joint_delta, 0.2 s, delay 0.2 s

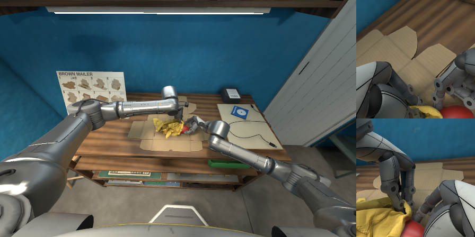R joints 28 39 -56 113 19 -42 91, 589 -19 847, -1 71 -71, 100 2 0, 28, tips 13 19 133, 16 80 136, 7 47 74, -11 45 66. L joints 64 34 -73 98 57 -72 68, 630 20 851, -36 -5 -93, -92 21 34, 0, tips 18 -48 133, 27 -58 137, 5 -51 136, -11 -46 129. Torso joints 732. Base. Head 3 47. Camera 134 4 1429, 67 3 -74, 5 -100 0

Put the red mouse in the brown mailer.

R497496499494495501499485t502511499i501489499m500500499r500500499 L457548519594427553531500t505465480i491529486m500513493r500499500 B500500500
